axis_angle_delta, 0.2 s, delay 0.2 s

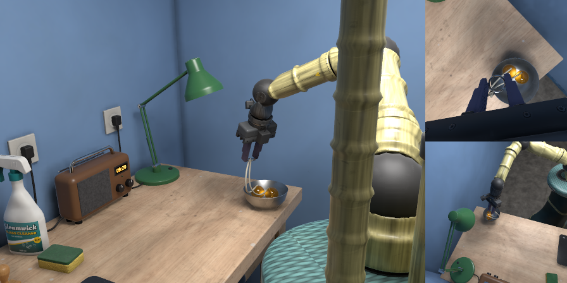R 696 -12 1048, 35 9 -93, 25 -97 0, 30. Camera -432 412 1481, 92 -25 -30, -27 -96 -4

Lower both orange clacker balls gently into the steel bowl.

position: -1.5 5.8 -6.6; rotation: -0.20 0.98 -0.07 2.9; gripper: 0.0
